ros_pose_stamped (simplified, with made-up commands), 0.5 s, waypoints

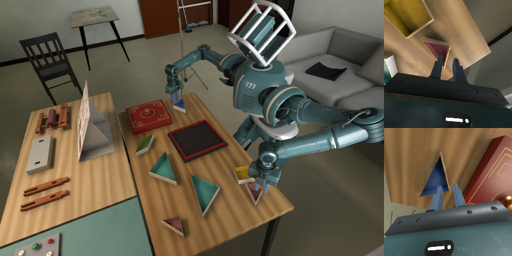R 350 -409 78, 0 1 -100, 86 51 1, 24. L 259 383 66, 0 1 -100, -57 82 1, 24. Base. Camera 674 811 858, -25 -73 -63, -92 38 -8
right_pose: {position: {x: 0.3497, y: -0.4090, z: 0.0781}, orientation: {x: 0.495, y: 0.869, z: 0.003, w: 0.000}}
right_gripper: {position: 0.0236}
left_pose: {position: {x: 0.2588, y: 0.3830, z: 0.0662}, orientation: {x: -0.301, y: 0.954, z: 0.005, w: 0.002}}
left_gripper: {position: 0.0240}
base: {forward: 0.0000, left: 0.0000, turn_left: 0.000}

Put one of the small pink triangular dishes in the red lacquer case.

right_pose: {position: {x: 0.3498, y: -0.4089, z: 0.0782}, orientation: {x: 0.495, y: 0.869, z: 0.003, w: 0.000}}
left_pose: {position: {x: 0.2580, y: 0.3815, z: 0.0273}, orientation: {x: -0.294, y: 0.956, z: 0.004, w: 0.003}}
base: {forward: -0.0002, left: -0.0001, turn_left: 0.000}
